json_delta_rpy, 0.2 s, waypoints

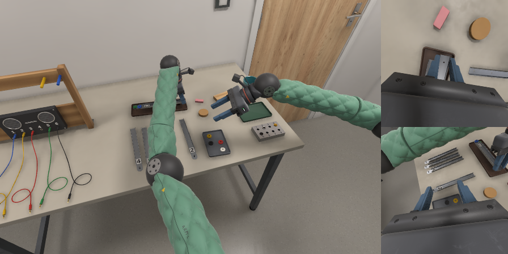R 806 35 180, 25 79 -56, 96 -28 2, 60. L 1078 84 51, -4 -23 -97, -99 16 0, 23. Camera 256 331 744, 65 -23 -72, -34 -94 -2

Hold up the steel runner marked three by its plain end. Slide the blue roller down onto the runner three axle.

{"right": {"position": {"x": 0.0, "y": 0.1, "z": 0.0}}, "left": {"position": {"x": 0.6, "y": 0.5, "z": -0.6}, "rotation": {"roll": 0.0, "pitch": 0.0, "yaw": -0.3}, "grip": 0.00}}
